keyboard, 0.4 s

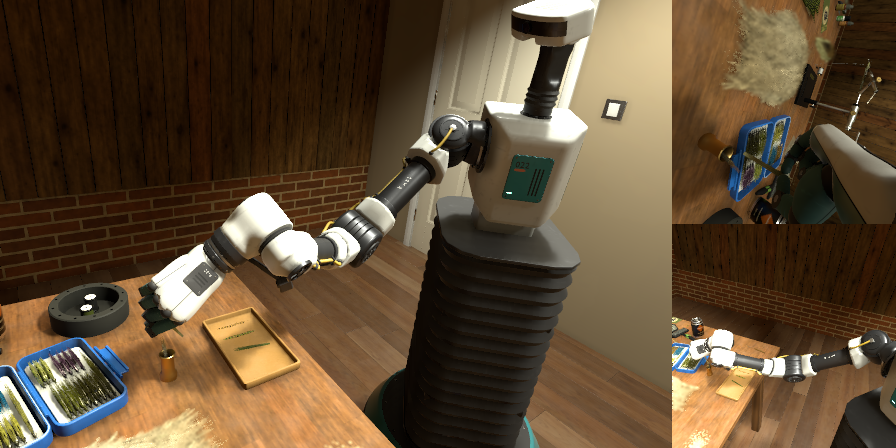R -247 406 559, -74 59 31, -20 24 -95, 0, tips 18 38 106, 19 54 107, 7 45 63, -10 42 56, -22 41 51. Camera 540, 4 38 92, 100 -9 0

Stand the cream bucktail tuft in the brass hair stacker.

> a6 f4 w10 k1 e10 j12
